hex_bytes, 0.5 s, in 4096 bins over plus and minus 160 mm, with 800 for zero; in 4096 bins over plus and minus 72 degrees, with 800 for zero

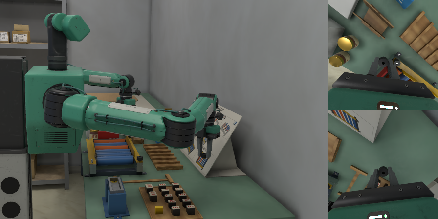R 175 469 1548, 0 100 0, 84 0 -55, 27. L -187 461 2070, 1 100 0, 65 0 -76, 27. Base. Camera 600, 1 19 98, 100 -3 0

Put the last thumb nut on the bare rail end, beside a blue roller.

7DD5977A27F97FC5D2D84800800800800800800FFF800800800
